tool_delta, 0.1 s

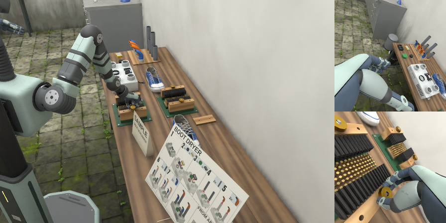R -185 874 1254, 0 100 0, 88 0 48, 20, tips 13 21 104, 20 52 105, 5 56 105, -8 36 47. L -793 518 1472, 91 42 7, 24 -38 -89, 81, tips 13 10 103, 18 -89 104, 3 -89 105, -11 -90 102. Base. Camera 967, 0 59 81, 100 -1 0

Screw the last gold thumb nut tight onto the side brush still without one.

R498502501500500552485t501517495i499492498m500491497r500500500 L500500500 B500500500
